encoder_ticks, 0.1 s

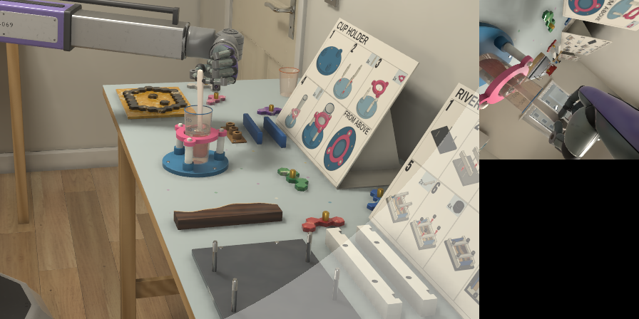R joints 4 87 246 -89 -92 4, 717 -271 189, -69 -73 -2, 73 -69 0, 0, tips 18 36 104, 19 57 104, 7 33 70, -8 29 64, -17 31 56. Torso joints 600. Base. Camera 818 -1888 659, 0 93 -37, 100 2 4
2093,3035,246,1035,996,2094,0,18,36,104,19,57,104,7,33,70,-8,29,64,-17,31,56,600,0,0,2048

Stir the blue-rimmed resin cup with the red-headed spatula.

2117,3034,227,1034,1018,2094,0,17,39,102,21,52,101,7,33,70,-8,29,62,-17,31,57,600,0,0,2048
